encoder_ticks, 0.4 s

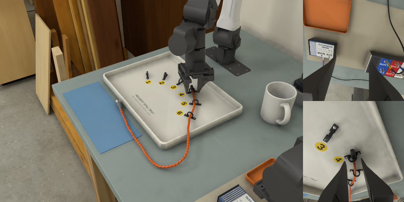R joints 23 -7 133 42 78 -42, 281 -200 863, 11 26 -96, -91 41 1, 34. L joints 0 25 74 82 89 1, 398 293 965, 0 -2 -100, 0 100 -2, 75. Camera 782 423 1472, -38 -67 -63, -86 51 -3
2310,1973,3558,2524,2941,1573,34,2053,2328,2886,2976,3057,2055,75

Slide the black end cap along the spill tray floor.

2283,1942,3584,2508,2927,1564,34,2053,2328,2886,2976,3057,2055,75
